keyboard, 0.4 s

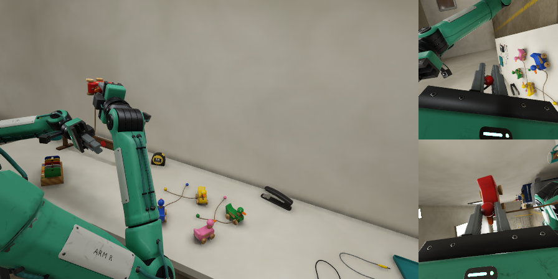R -313 159 710, -63 -17 76, -19 98 7, 23. L -318 346 686, 85 12 -52, 8 93 35, 12. Camera 1451, 6 35 94, 99 -17 0

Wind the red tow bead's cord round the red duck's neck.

R> x23 L> x12
